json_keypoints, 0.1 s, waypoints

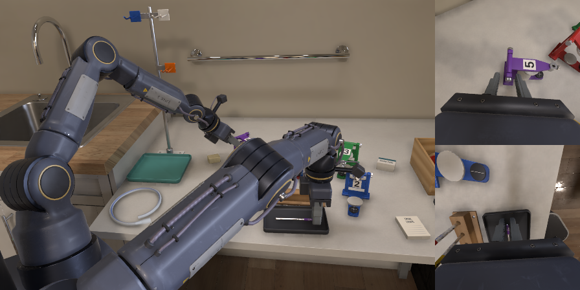R 651 23 16, 0 0 -100, -59 -81 0, 11. L 654 438 59, 67 8 -74, 12 -99 0, 34. Camera 112 -533 615, 40 80 -45, 88 -47 -7
{"right": {"points": [651.0, 23.3, 136.0, 660.3, 35.8, 16.0, 641.9, 10.7, 16.0]}, "left": {"points": [574.5, 427.5, 148.3, 657.7, 411.0, 59.2, 651.1, 464.4, 59.3]}}

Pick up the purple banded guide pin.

{"right": {"points": [651.3, 21.8, 134.8, 657.4, 31.8, 14.8, 643.8, 13.7, 14.8]}, "left": {"points": [573.9, 426.7, 148.5, 654.9, 427.5, 59.4, 652.2, 447.3, 59.4]}}
